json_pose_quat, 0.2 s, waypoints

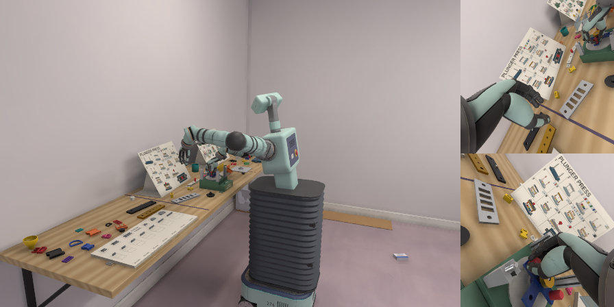R 466 58 102, 0 0 -100, 96 26 0, 3, tips 14 31 104, 20 45 104, 4 50 104. L 465 388 251, 0 0 -100, -88 48 -1, 23, tips 12 -22 105, 20 -57 105, 6 -57 105. Base. Camera -419 1827 687, 38 -90 -22, -92 -39 1
{"right": {"position": [0.466, 0.058, 0.102], "rotation": [0.001, -0.607, -0.795, -0.001], "gripper": 0.003, "thumb": [0.014, 0.031, 0.104], "index": [0.020, 0.045, 0.104], "middle": [0.004, 0.050, 0.104]}, "left": {"position": [0.465, 0.388, 0.251], "rotation": [0.001, -0.512, 0.859, -0.003], "gripper": 0.023, "thumb": [0.012, -0.022, 0.105], "index": [0.020, -0.057, 0.105], "middle": [0.006, -0.057, 0.105]}, "base": [0.000, 0.000, 0.000]}

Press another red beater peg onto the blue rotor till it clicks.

{"right": {"position": [0.467, 0.058, 0.106], "rotation": [0.002, -0.606, -0.795, 0.000], "gripper": 0.005, "thumb": [0.014, 0.030, 0.104], "index": [0.020, 0.046, 0.104], "middle": [0.004, 0.051, 0.104]}, "left": {"rotation": [0.001, -0.507, 0.862, 0.000], "thumb": [0.012, -0.021, 0.105]}, "base": [0.000, -0.001, 0.000]}
